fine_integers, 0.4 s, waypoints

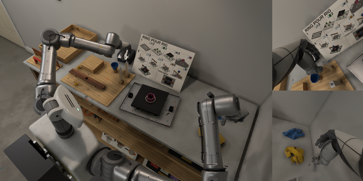R 567 -520 1203, 1 0 -100, 89 -45 1, 46, tips 14 20 134, 25 82 135, 6 82 135, -11 43 71. L 714 239 1071, 0 0 -100, -99 -11 0, 43, tips 14 -21 134, 25 -81 135, 7 -81 135, -11 -43 71. Base. Camera -76 -501 2002, 49 41 -77, 63 -77 0
56652,-52011,120299,26759,16400,82,4554,1355,1995,13401,2543,8178,13520,634,8161,13520,-1072,4338,7128,71396,23870,107084,23315,-20974,15,4339,1373,-2106,13405,2541,-8064,13523,670,-8066,13530,-1067,-4345,7115,0,0,0

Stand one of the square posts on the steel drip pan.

56685,-52086,120244,26767,16401,73,4560,1341,1969,13403,2514,8120,13575,632,8179,13525,-1090,4332,7080,71447,24286,106347,23366,-20979,-11,4346,1343,-2082,13405,2525,-8050,13492,668,-8083,13535,-1066,-4345,7125,-2,-1,-2
